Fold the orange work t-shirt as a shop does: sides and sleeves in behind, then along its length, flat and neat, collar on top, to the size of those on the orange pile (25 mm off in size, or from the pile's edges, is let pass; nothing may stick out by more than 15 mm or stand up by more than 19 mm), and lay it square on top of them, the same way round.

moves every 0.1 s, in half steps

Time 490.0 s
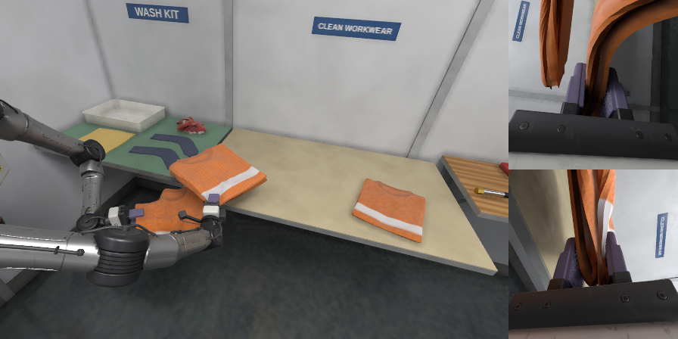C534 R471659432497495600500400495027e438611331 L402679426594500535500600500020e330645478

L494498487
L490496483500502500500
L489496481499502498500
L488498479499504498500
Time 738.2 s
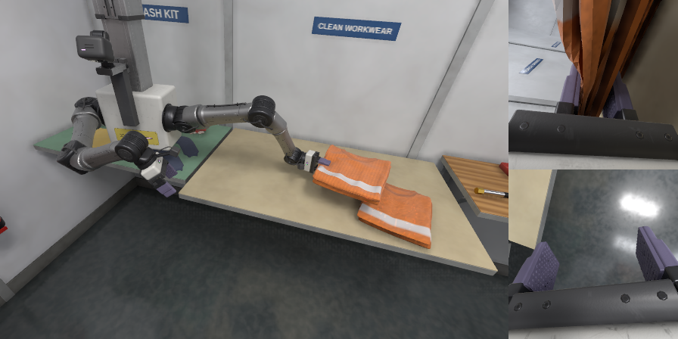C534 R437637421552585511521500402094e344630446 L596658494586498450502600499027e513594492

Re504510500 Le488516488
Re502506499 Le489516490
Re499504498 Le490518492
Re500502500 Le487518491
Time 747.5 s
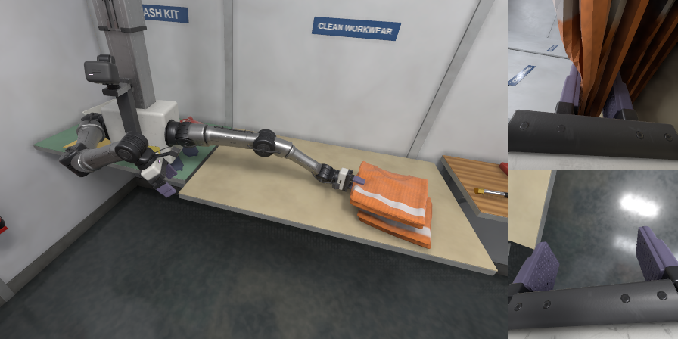C534 R437637421552585511521500402094e345632446 L634669474586497450503600499027e520637505

L506506499
L506506499499502498500
L506506499500500500500
L504508498500500500500
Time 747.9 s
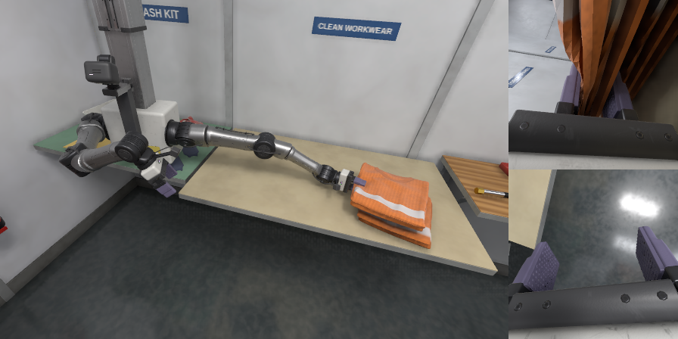C534 R437637421552585511521500402094e345632446 L635671474586499449501600500027e520641507

L502508499500500500500
L501508502500500500500
L500506500500500500500
L502506499500500500500
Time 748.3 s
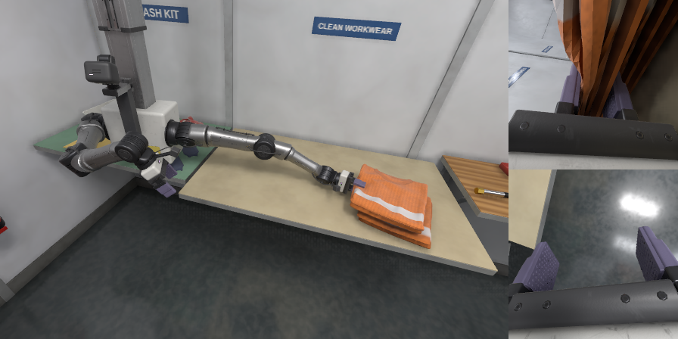C534 R437637421552585511521500402094e345632446 L635673474586501449499600501027e520643508

L502504499500500500500
hold
L500498500
hold
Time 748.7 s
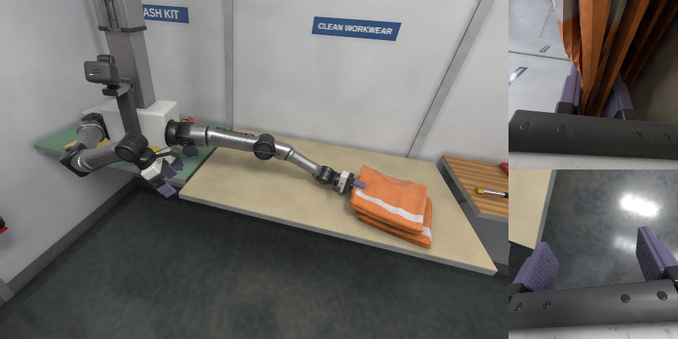C534 R437637421552585511521500402094e345632446 L635674474586502449498600501027e520643508

hold
hold
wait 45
L502500499500500500500
L500502500
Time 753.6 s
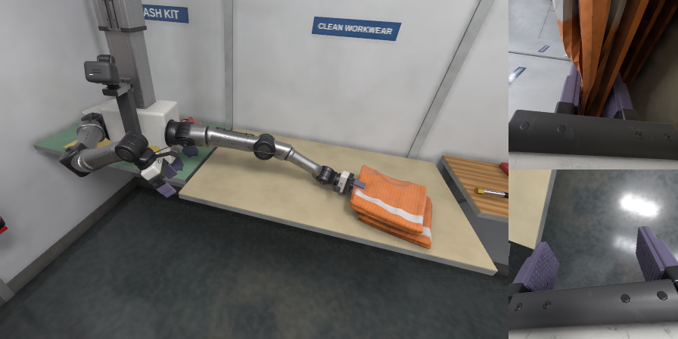C534 R437637421552585511521500402094e345632446 L635674474586503449497600502027e520643508

hold
L501500502500502500500
hold
hold
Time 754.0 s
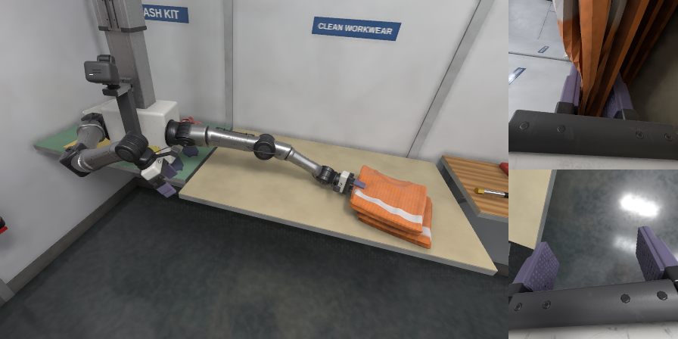C534 R437637421552585511521500402094e345632446 L635674474586503449497600502027e520643508

hold
L499500498500500500540
L499500498500500500540
L499500498500500500540
L500500500500500500540
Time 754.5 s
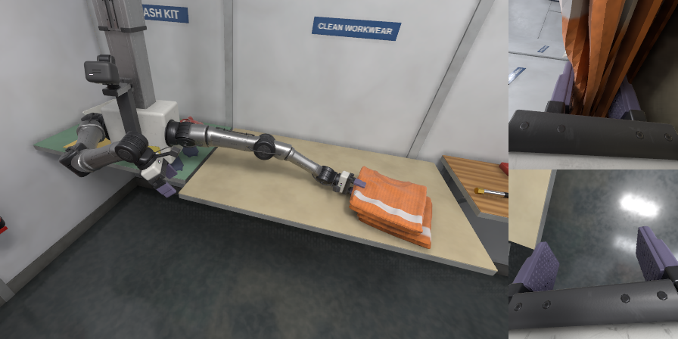C534 R437637421552585511521500402094e345632446 L635674474586503449497600502043e520643508

L500500500
hold
hold
hold
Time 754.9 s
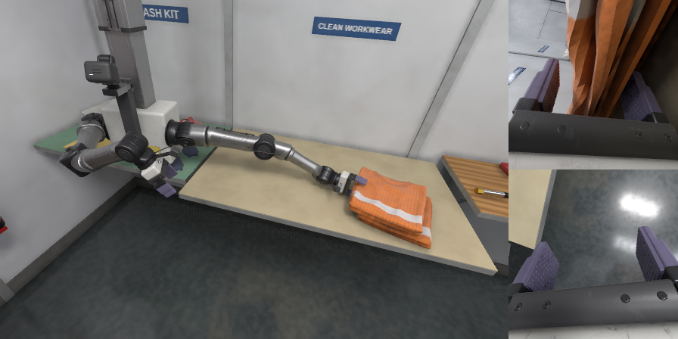C534 R437637421552585511521500402094e345632446 L635674474586503449497600501074e520643508

hold
L490502498
L481500502501496502500
L477496506503492501500e493442455
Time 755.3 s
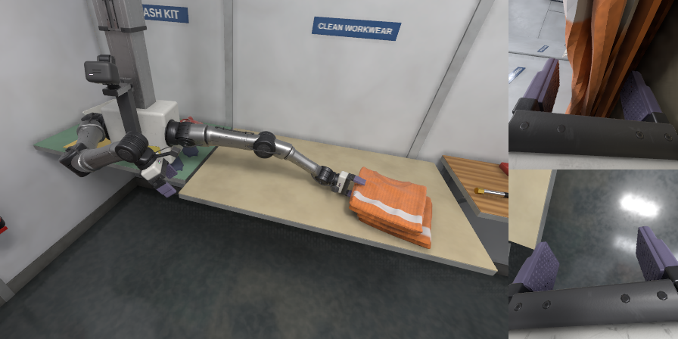C534 R437637422552585511521500402094e345632446 L633674474586504450497600502074e520638505

L477496508502490499500e488452455
L484498503500488500500e491466471
L488500499500486500500
L492500497500486500500
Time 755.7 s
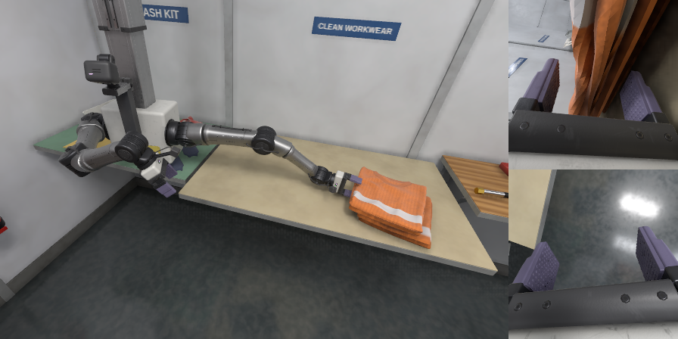C534 R437637421552585511521500402094e345632446 L629674475590504458497600502074e518629498

L491498495500488500500
L493498494500490500500
L494502496500492500500
hold
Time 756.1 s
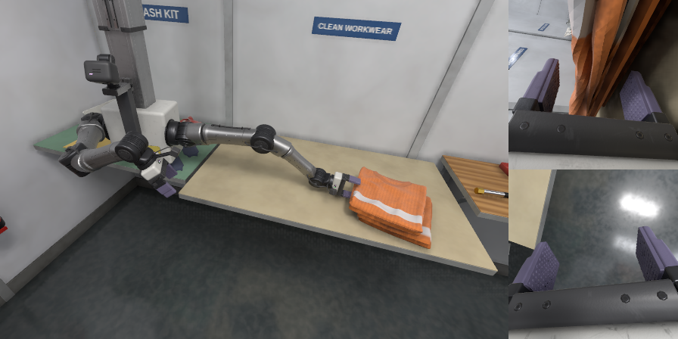C534 R437637421552585511521500402094e345632446 L628674474594504465497600502074e517626495

L498500501500498500500
hold
hold
L501498497500500500460
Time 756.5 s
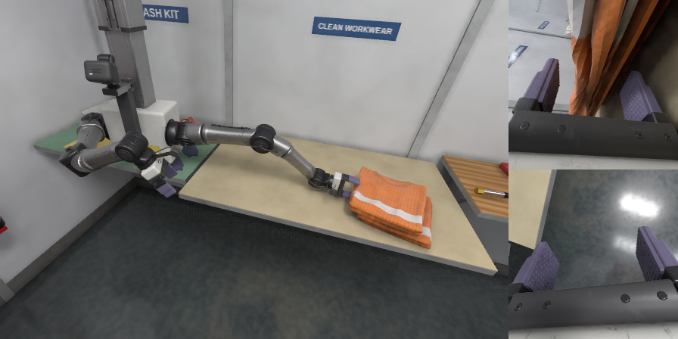C534 R437637421552585511521500402094e345632446 L627674474594504466497600502074e517626495

L503498497500500500460
L502498499500500500460
hold
L500500500500500500460
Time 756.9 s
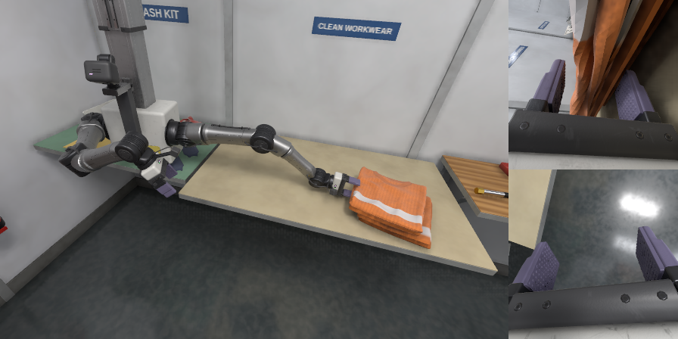C534 R437637421552585511521500402094e345632446 L628673474594504466497600502057e517626495

L500502500500500500460
L500500500500500500460
L500498500500500500461
hold
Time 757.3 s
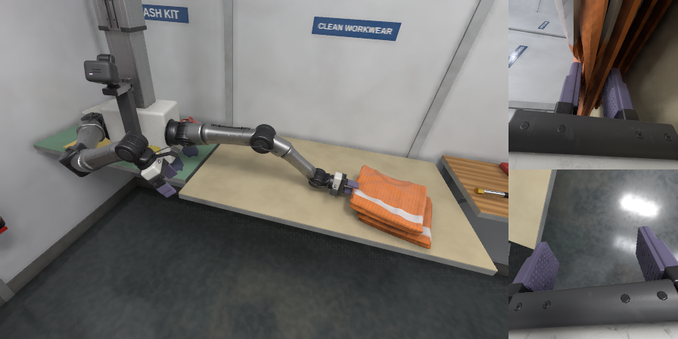C534 R437637421552585511521500402094e345632446 L628674474594504466496600502026e517626495

hold
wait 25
L502498499499500498500
L504496498497500497500
L505494497
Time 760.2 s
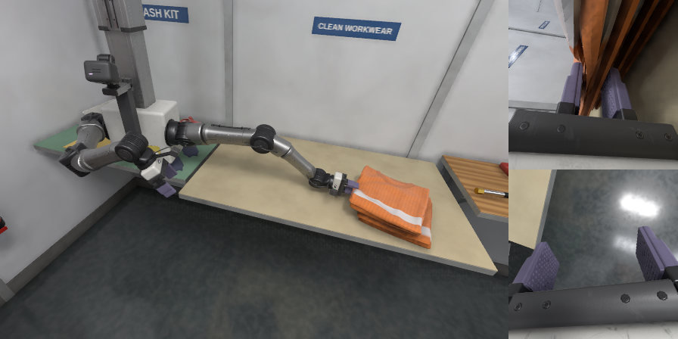C534 R437637421552585511521500402094e345632446 L628673474594503466497600501025e517626495

L506492495497500495500
L508492494
L510494493497502495500
L512498492
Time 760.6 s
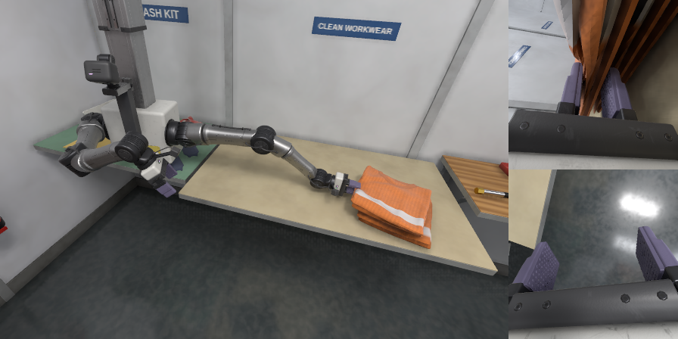C534 R437637421552585511521500402094e345632446 L630672472594501466499600501025e517628497

L512498492
L512498492
L512498492
L511498495
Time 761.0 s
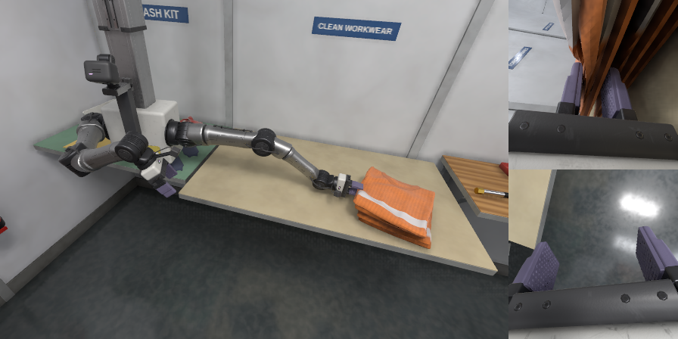C534 R437637421552585511521500402094e345632446 L632672471594500465500600500025e518633499

L511498495
hold
hold
hold
hold
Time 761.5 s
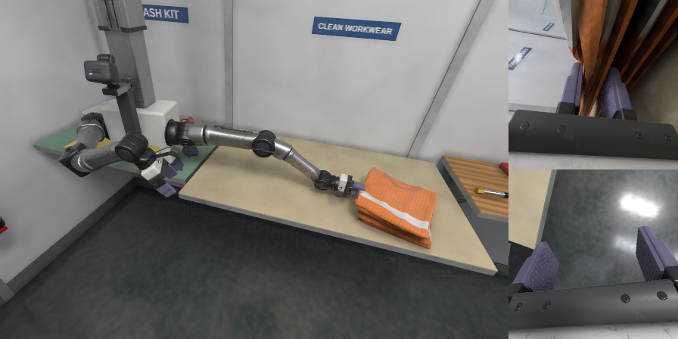C534 R437637421552585511521500402094e345632446 L633672470594500465500600500025e519635501

hold
hold
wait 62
L500496500494498501500
L499494503492498502500
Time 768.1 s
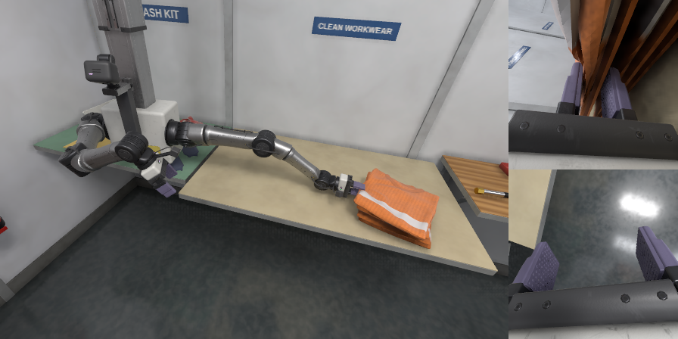C534 R437637421552585511521500402094e345632446 L633672470594500466499600498025e519635501

L499494503491500500500
L498496501491500500500
hold
hold
hold
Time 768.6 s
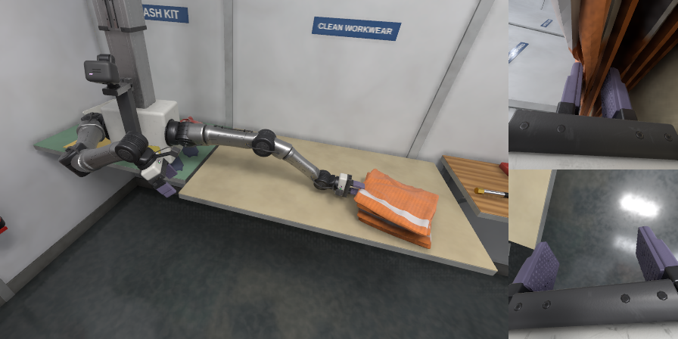C534 R437637421552585511521500402094e345632446 L633672471594500466498600494025e519634500

hold
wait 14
L500502500502500499500
L498506501504500500500
L499508503507500501500
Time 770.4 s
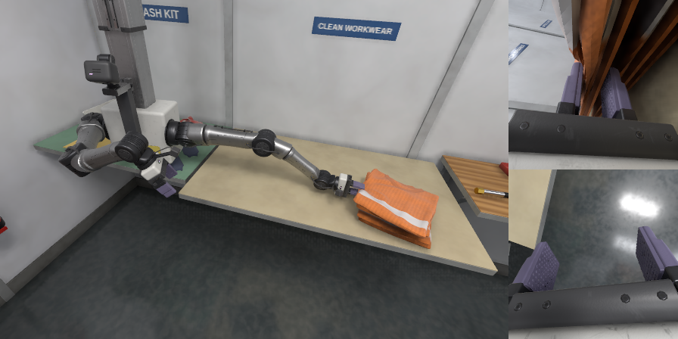C534 R437637421552585511521500402094e345632446 L633672471594501466498600497025e519634500

L499508503507500501500
hold
hold
L500500500
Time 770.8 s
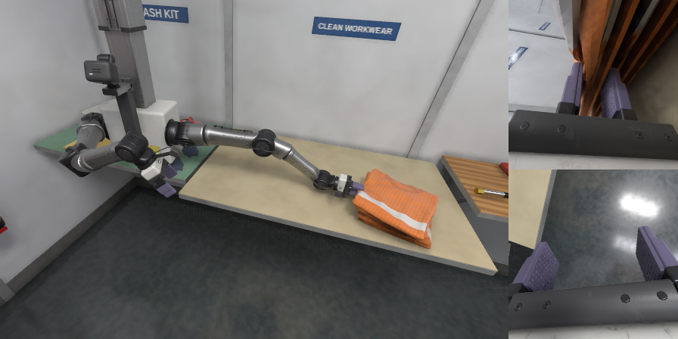C534 R437637421552585511521500402094e345632446 L633673471594503465497600501025e519634500

hold
hold
L500500500501500502540
L500500500502498504540
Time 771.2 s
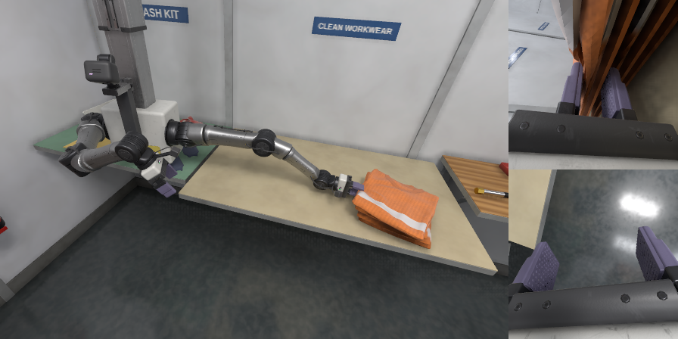C534 R437637421552585511521500402094e345632446 L633674471594504465496600501025e519633500

L500498500501498502540
L501500502498498501540
L499502503498500501540
L498500501500500500532
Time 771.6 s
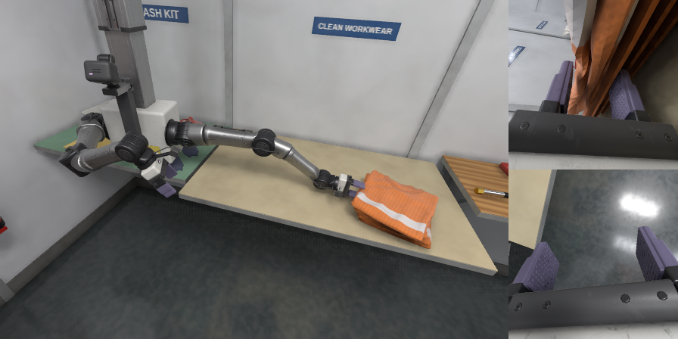C534 R437637421552585511521500402094e345632446 L633674471594505466496600501050e518633500

hold
L502500499
hold
hold
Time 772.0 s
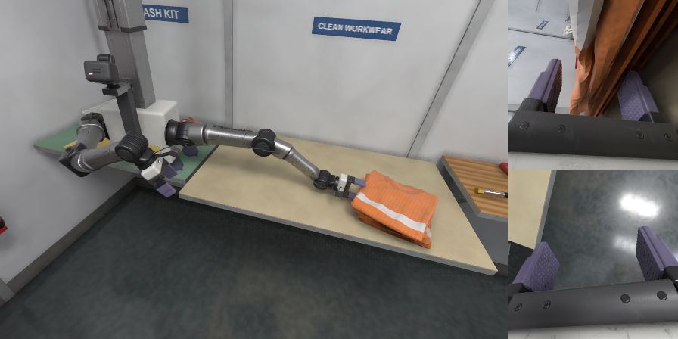C534 R437637421552585511521500402094e345632446 L633673471594504466496600501068e518633500

hold
hold
L501500506500502500500
L504500514500506500500
L507500521500506500500
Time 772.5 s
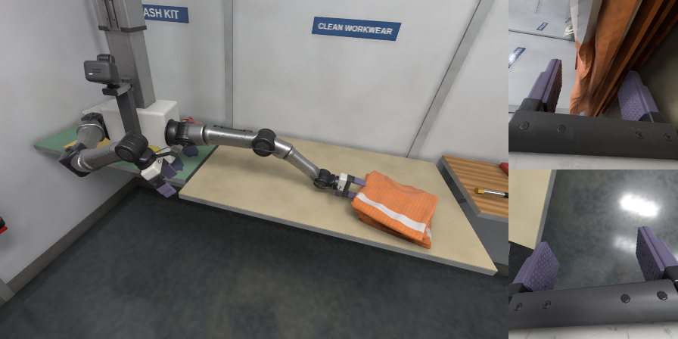C534 R437637421552585511521500402094e345632446 L633673472594504465496600501068e519633500

L509500524499508498500
L511500524499508498500
L513502523500508500500
L515500519500508500500
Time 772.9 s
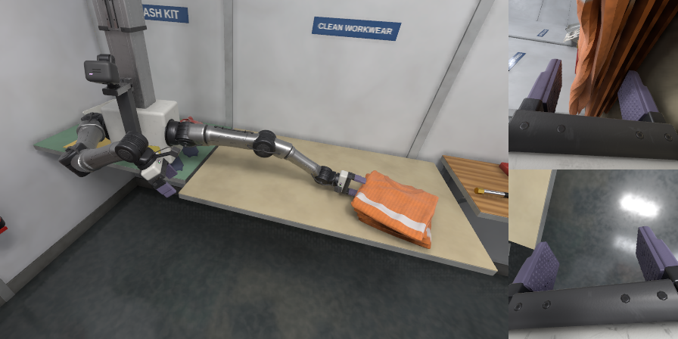C534 R437637421552585511521500402094e345632446 L635674477591504459496600501068e520638505

L515500519500508500500
L514500516500506500500
L511500515
L508500512
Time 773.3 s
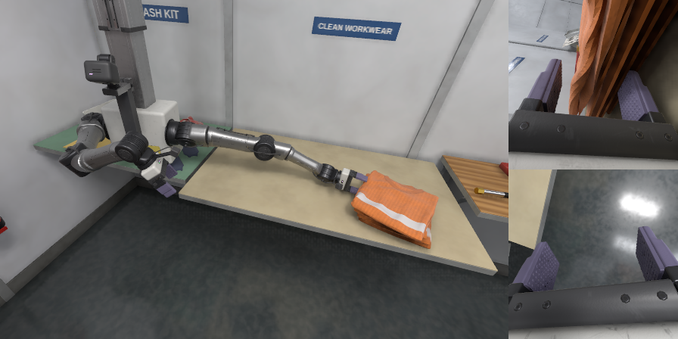C534 R437637421552585511521500402094e345632446 L639674481589504455496600501068e520646511

hold
hold
hold
L499498498500502500460
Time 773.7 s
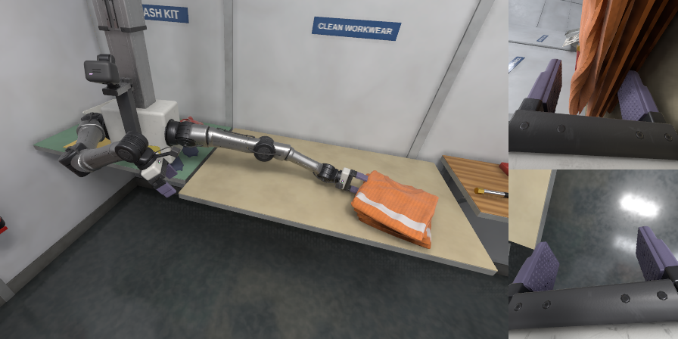C534 R437637421552585511521500402094e345632446 L639674481589504455496600501068e520648511

L499498498502502499460
L501500497501502497460
L499500498500500500460
L499502503500500500460
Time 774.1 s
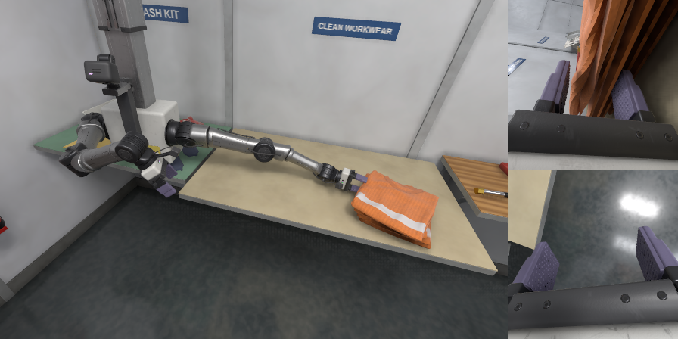C534 R437637421552585511521500402094e345632446 L639674481589504454497600502048e520648512

L502498499500500500460
L502500499498500501461
L500498500500500500500
hold
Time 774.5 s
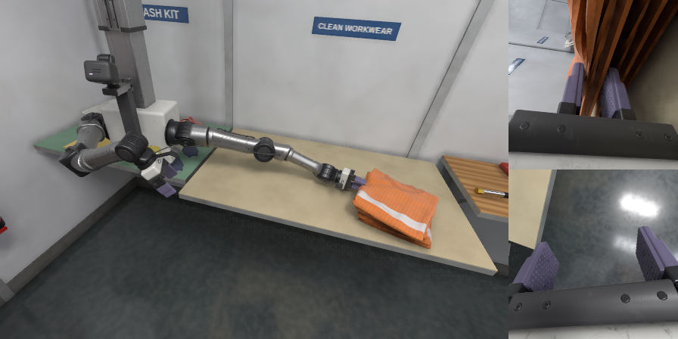C534 R437637421552585511521500402094e345632446 L639674481589504454497600502024e520648512

hold
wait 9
L501498502502500499540
L501498502502498499540
L503500501500498500540
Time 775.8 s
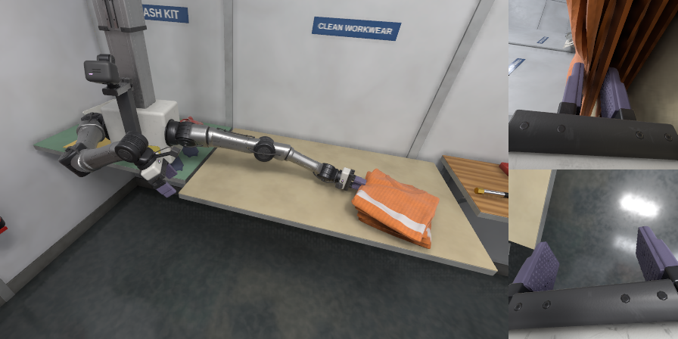C534 R437637421552585511521500402094e345632446 L639673481589504454497600502023e520648511

L502500499500500500540
L501500502499500498538
L500498500
hold
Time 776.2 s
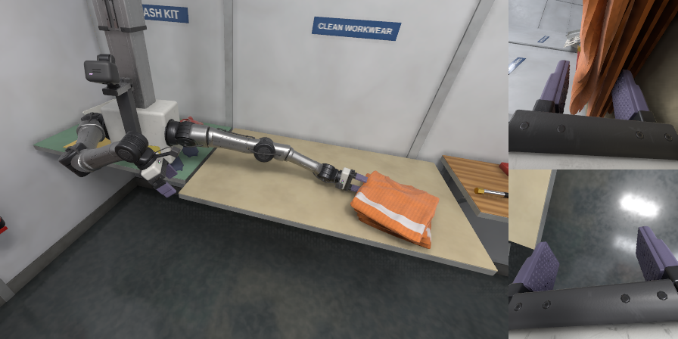C534 R437637421552585511521500402094e345632446 L639673481589503454497600501057e520649512

hold
hold
hold
hold
L495500494500504500500
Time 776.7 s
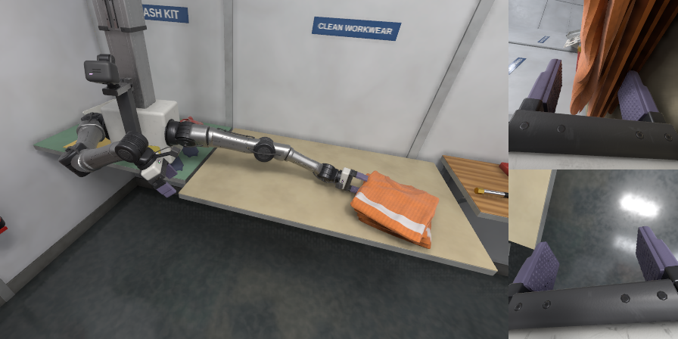C534 R437637421552585511521500402094e345632446 L639673481589503454497600501068e520649512

L490502487501508502500
L485502483503510501500
L483500482500512500500
L482500480500514500500
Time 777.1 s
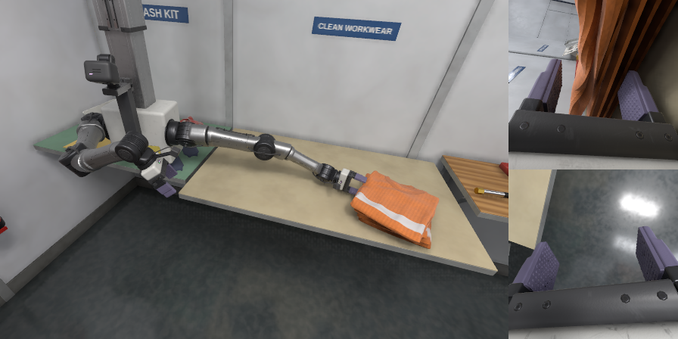C534 R437637421552585511521500402094e345632446 L636674478585504448497600502068e520644509

L486500478501514502500
L489500476501514502500
L492500477500514500500
L493500481499512498500
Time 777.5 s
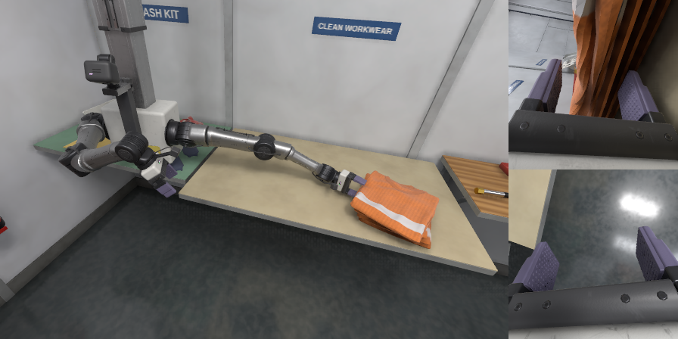C534 R437637421552585511521500402094e345632446 L633674473579505439497600503068e520644509

L493500485500510500500
hold
hold
hold
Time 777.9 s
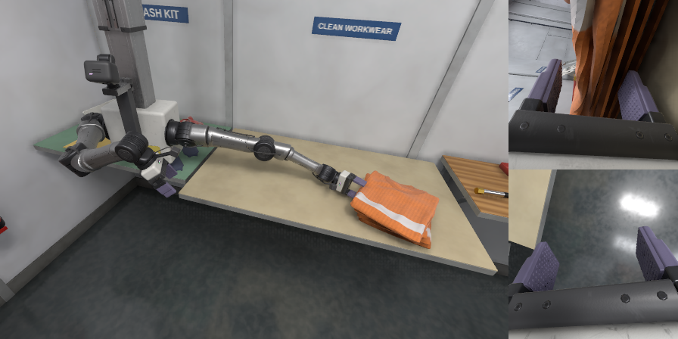C534 R437637421552585511521500402094e345632446 L633674471577505436497600503068e520646510

hold
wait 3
L500500500499500498460
L500500500497500499460
L498500501498500501460
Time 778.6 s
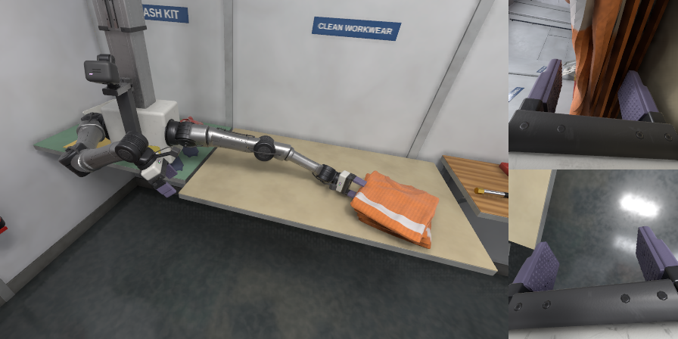C534 R437637421552585511521500402094e345632446 L633674471577504436497600502068e520647511

hold
hold
L502500499500500500460
L501500502500500500460
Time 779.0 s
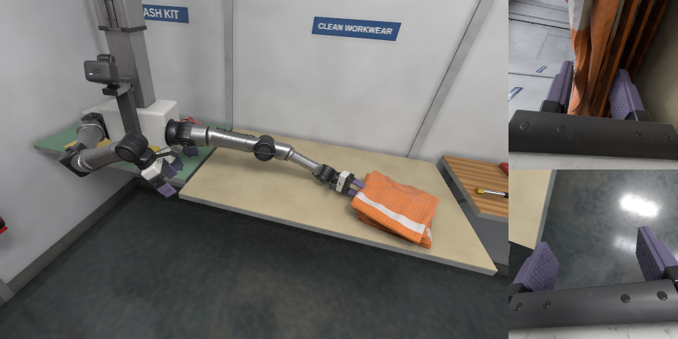C534 R437637421552585511521500402094e345632446 L633674471577504436497600502041e520646510

L501498502500500500460
hold
hold
hold
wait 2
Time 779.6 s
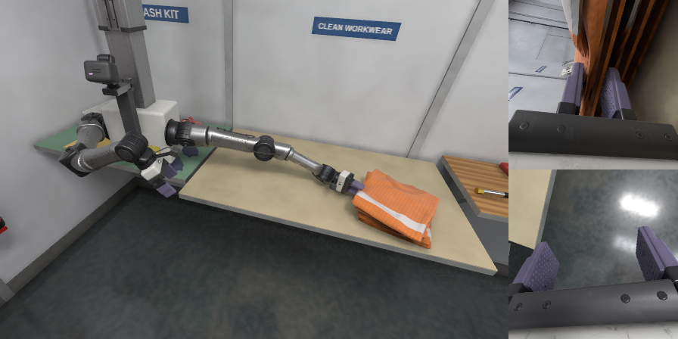C534 R437637421552585511521500402094e345632446 L633674471577504436496600502024e520646510

L501498497
hold
hold
hold
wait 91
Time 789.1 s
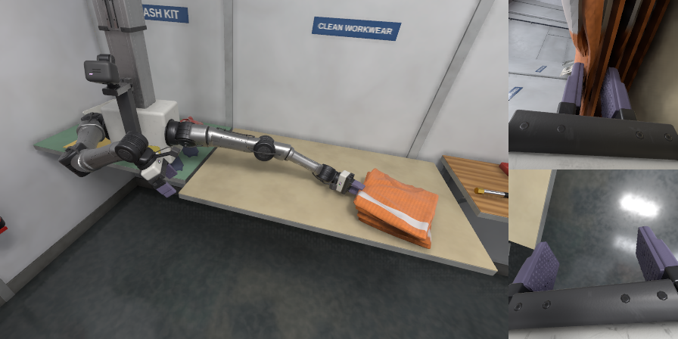C534 R437637421552585511521500402094e345632446 L633674471577504436496600502024e520646510

L500498500501502497540
L500498500501502497540
L499498498499500498540
L499500498499500498540
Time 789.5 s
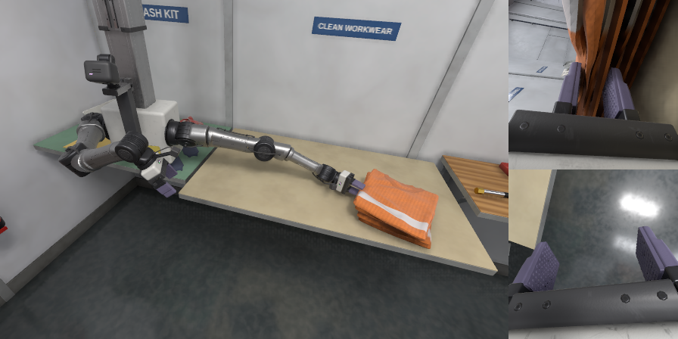C534 R437637421552585511521500402094e345632446 L633673471577504436497600502034e520647511

L500500500501502497539
hold
L500500500500500500500
hold
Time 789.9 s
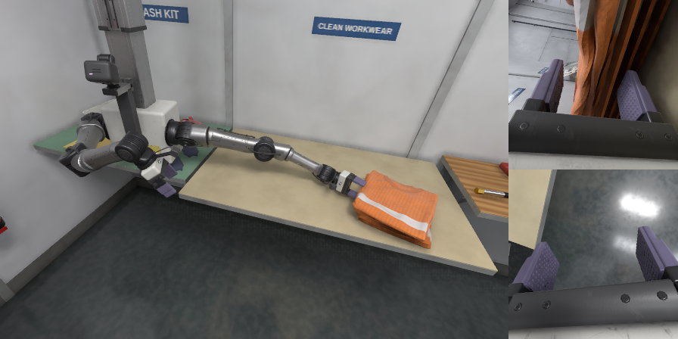C534 R437637421552585511521500402094e345632446 L633673471576503435498600502070e520648511

L500500500
hold
hold
hold
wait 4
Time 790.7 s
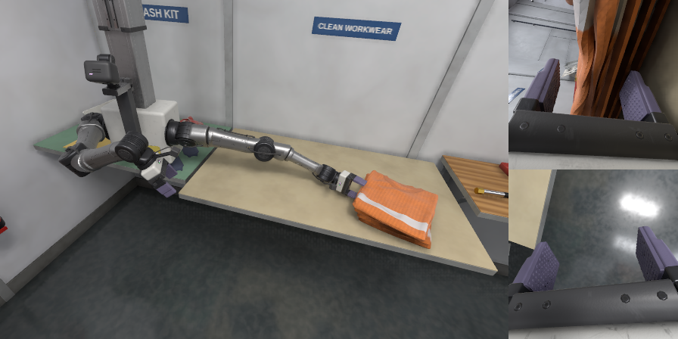C534 R437637421552585511521500402094e345632446 L633673471576503435498600502073e520647511

L498502501501500502460
L498502501501498502460
L500500500500498500460
hold
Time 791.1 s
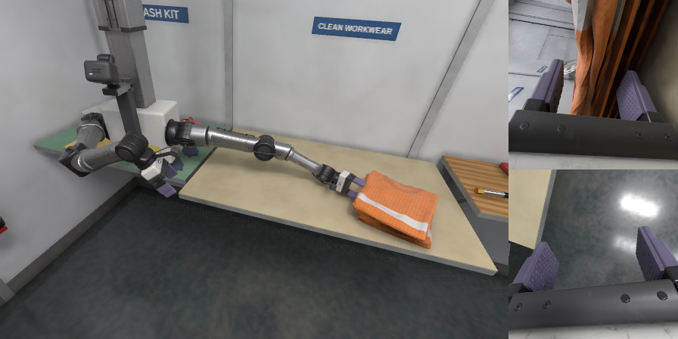C534 R437637421552585511521500402094e345632446 L632674471577504436497600503060e520645510

L500500500500500500460
L500500500500500500460
L500500500498500501460
L500498500500500500462
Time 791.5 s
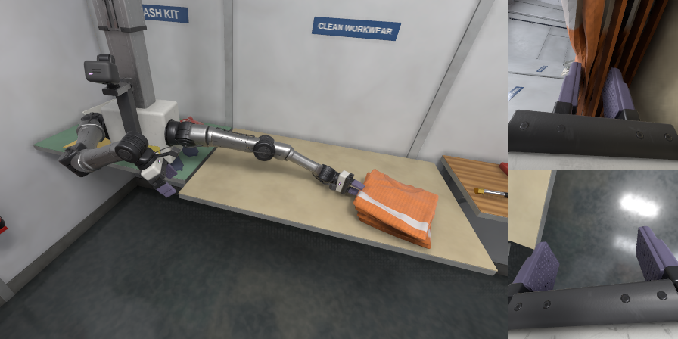C534 R437637421552585511521500402094e345632446 L632674471577504436497600502025e520646510

hold
hold
L502498499500500500500
hold
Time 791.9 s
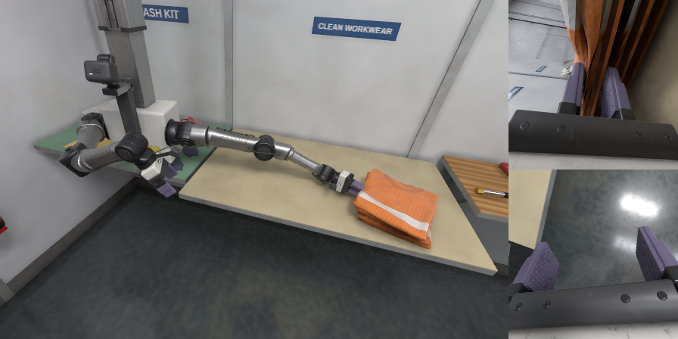C534 R437637421552585511521500402094e345632446 L632674471577504436497600502023e520646510

hold
L500500500
hold
L498498501499502498500
